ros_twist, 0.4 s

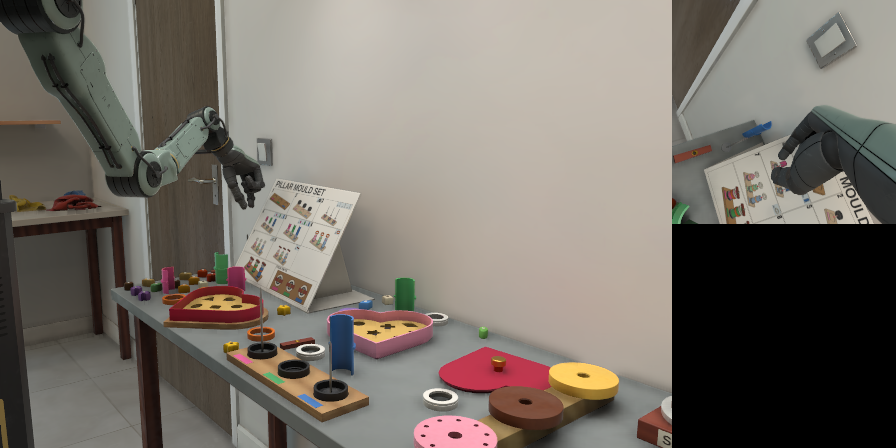R 750 136 1015, 1 -29 -96, 99 10 -2, 5, tips 20 39 149, 21 74 150, 8 52 89, -13 49 80. Base. Camera -575 -1049 1262, 82 55 -17, 55 -83 -1

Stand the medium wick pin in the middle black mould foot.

twist: {linear: {x: 0.102, y: 0.105, z: -0.093}, angular: {x: -0.12, y: -0.03, z: 0.22}}
gripper: {position: 0.005}
thumb: {thumb_x: 0.000, thumb_y: 0.000, thumb_z: 0.000}
index: {index_x: 0.000, index_y: 0.000, index_z: 0.000}
middle: {middle_x: 0.000, middle_y: 0.000, middle_z: 0.000}
ring: {ring_x: 0.000, ring_y: 0.000, ring_z: 0.000}
cmd_vel: {linear: {x: 0.000, y: 0.000}, angular: {z: 0.000}}
